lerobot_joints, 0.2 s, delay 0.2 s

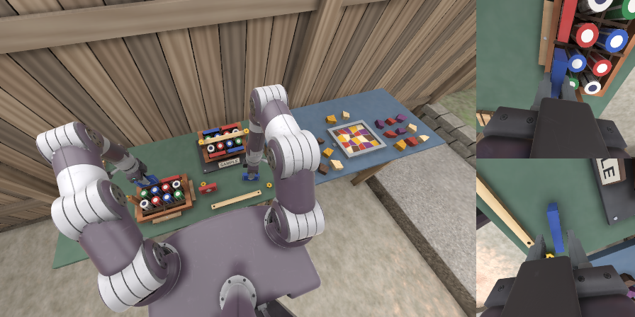R joints 4 42 35 100 2 2 -78, 377 -212 92, 1 0 -100, 94 -33 1, 39. L joints 15 55 14 86 1 26 -106, 482 302 130, -1 -1 -100, -100 0 1, 19. Torso joints 884. Base. Camera 8 -20 904, 50 -16 -85, -31 -95 0
{"right_j1.pos": 4.4, "right_j2.pos": 42.2, "right_j3.pos": 35.1, "right_j4.pos": 100.4, "right_j5.pos": 2.3, "right_j6.pos": 1.8, "right_j7.pos": -77.5, "right_grip.pos": 42, "left_j1.pos": 15.3, "left_j2.pos": 54.5, "left_j3.pos": 14.4, "left_j4.pos": 85.6, "left_j5.pos": 1.1, "left_j6.pos": 26.2, "left_j7.pos": -106.4, "left_grip.pos": 20, "t1.pos": 883.6, "forward.pos": 0.0, "left.pos": 0.0, "turn_left.pos": 0.0}

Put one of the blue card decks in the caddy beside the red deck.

{"right_j1.pos": 4.4, "right_j2.pos": 42.2, "right_j3.pos": 35.1, "right_j4.pos": 100.5, "right_j5.pos": 2.1, "right_j6.pos": 1.7, "right_j7.pos": -77.3, "right_grip.pos": 41, "left_j1.pos": 15.8, "left_j2.pos": 56.8, "left_j3.pos": 15.2, "left_j4.pos": 84.3, "left_j5.pos": 0.7, "left_j6.pos": 24.1, "left_j7.pos": -106.6, "left_grip.pos": 13, "t1.pos": 883.7, "forward.pos": 0.0, "left.pos": 0.0, "turn_left.pos": 0.0}
